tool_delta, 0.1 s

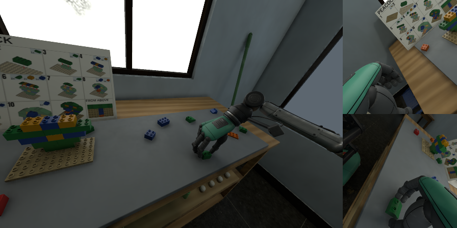R 182 303 275, 0 100 0, -95 0 -30, 40, tips 15 19 125, 23 73 126, 6 73 125, -10 40 66, -22 39 59. L -478 124 -81, 0 100 -1, 37 -1 -93, 53, tips 15 -13 125, 21 -81 125, 4 -81 126, -12 -82 122, -27 -84 109. Base. Head -28 12. Camera 341, 10 52 85, 98 -19 0

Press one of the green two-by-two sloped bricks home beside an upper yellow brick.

R500500501500500500491t500505500i500494500m500495500r500500500l500500500 L500500500500500500501t500500500i500500501m500500500r500500500 B500500500
